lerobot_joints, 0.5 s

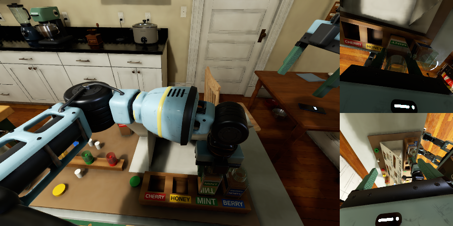R joints 135 29 -94 59 -61 104 -74, 570 -209 415, -9 24 -97, -94 -33 1, 110. L joints 107 7 -91 98 87 -89 101, 407 -42 164, -1 0 -100, 18 -98 0, 54. Torso joints 456. Base. Head 15 40. Camera 166 22 582, 74 20 -64, 26 -97 0
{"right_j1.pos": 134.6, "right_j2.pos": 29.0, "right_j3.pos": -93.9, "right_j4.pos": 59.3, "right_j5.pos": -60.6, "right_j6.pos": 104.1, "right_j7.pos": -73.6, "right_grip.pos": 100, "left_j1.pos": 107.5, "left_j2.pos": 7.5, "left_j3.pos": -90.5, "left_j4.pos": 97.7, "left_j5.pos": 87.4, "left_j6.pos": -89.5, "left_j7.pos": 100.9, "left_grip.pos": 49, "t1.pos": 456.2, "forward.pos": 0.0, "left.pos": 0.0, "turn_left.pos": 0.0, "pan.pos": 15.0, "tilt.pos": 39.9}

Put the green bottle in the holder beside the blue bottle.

{"right_j1.pos": 134.6, "right_j2.pos": 29.1, "right_j3.pos": -93.9, "right_j4.pos": 59.5, "right_j5.pos": -60.6, "right_j6.pos": 104.1, "right_j7.pos": -73.5, "right_grip.pos": 100, "left_j1.pos": 104.2, "left_j2.pos": 7.4, "left_j3.pos": -92.9, "left_j4.pos": 97.0, "left_j5.pos": 83.8, "left_j6.pos": -87.1, "left_j7.pos": 100.6, "left_grip.pos": 36, "t1.pos": 456.3, "forward.pos": -0.1, "left.pos": 0.1, "turn_left.pos": 0.0, "pan.pos": 14.8, "tilt.pos": 40.0}
